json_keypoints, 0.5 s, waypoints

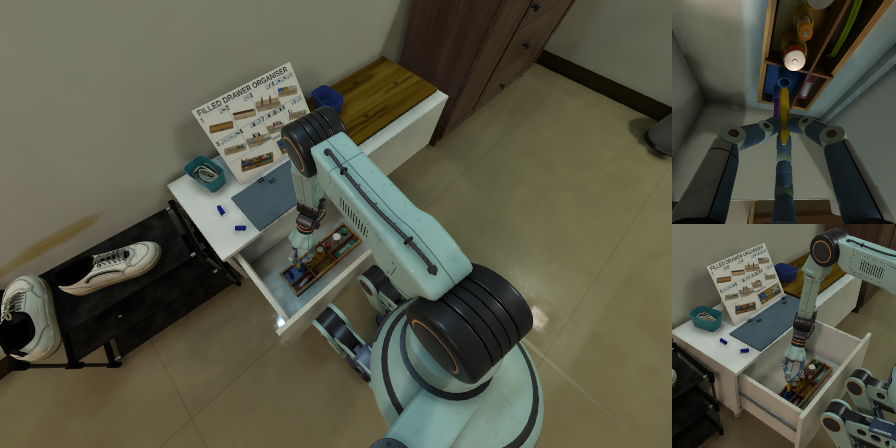R 414 47 132, -11 47 -88, -95 21 24, 9, tips 0 -13 147, 11 6 147, -10 6 146. Base. Camera 71 167 1048, 34 -32 -89, -68 -73 0
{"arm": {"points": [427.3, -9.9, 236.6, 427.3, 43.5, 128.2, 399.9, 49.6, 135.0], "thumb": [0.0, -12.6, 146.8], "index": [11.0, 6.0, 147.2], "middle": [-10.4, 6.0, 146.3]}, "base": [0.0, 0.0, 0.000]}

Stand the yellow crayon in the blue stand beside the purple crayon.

{"arm": {"points": [426.2, -4.7, 235.3, 423.1, 44.4, 125.4, 404.1, 48.8, 129.7], "thumb": [0.0, -5.4, 143.6], "index": [2.7, -0.8, 142.1], "middle": [-4.3, 3.0, 143.8]}, "base": [-0.1, 0.1, 0.000]}
